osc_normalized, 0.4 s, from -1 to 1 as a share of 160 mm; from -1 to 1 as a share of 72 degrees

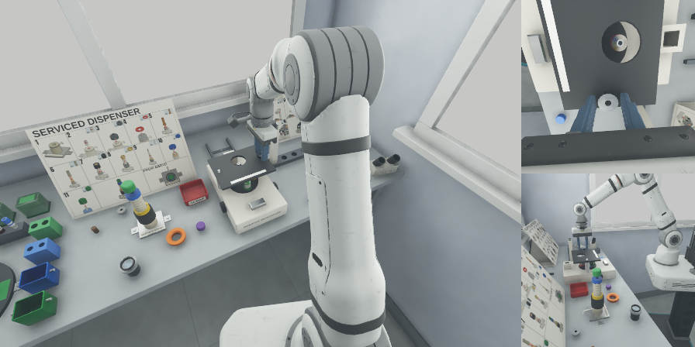R 597 71 1003, -1 0 -100, 93 36 -1, 34. Base. Camera 4 141 1525, 69 -8 -72, -11 -99 0

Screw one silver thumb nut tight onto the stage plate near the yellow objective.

[0.001, 0.002, -0.004, 0.006, 0.003, 0.500, 0.37, 0.000, 0.000, 0.000]
